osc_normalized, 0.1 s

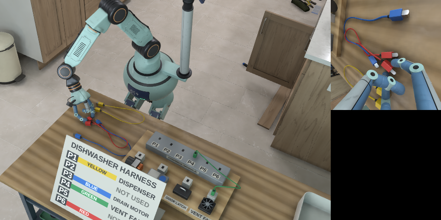R 454 -25 20, 16 57 -81, -24 -77 -59, 33, tips 0 28 102, 20 11 146, -20 11 147. Base. Camera 1374 736 1333, -64 -26 -72, -46 88 9

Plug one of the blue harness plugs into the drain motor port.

[0.000, 0.000, 0.000, 0.000, 0.000, 0.000, 0.55, 0.000, 0.000, 0.000, -0.032, -0.011, 0.005, 0.029, -0.011, -0.004, 0.000, 0.000, 0.000]
